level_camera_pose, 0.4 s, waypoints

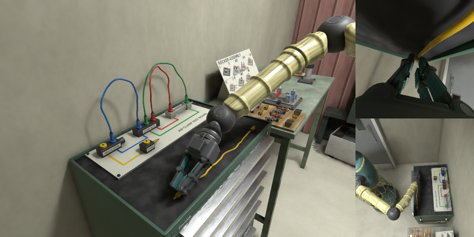R -6 444 453, -55 51 -66, 78 2 -63, 13. Base. Camera 486, -2 47 88, 100 3 0
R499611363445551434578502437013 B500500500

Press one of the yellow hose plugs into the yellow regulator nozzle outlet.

R490595368459572444590523463007
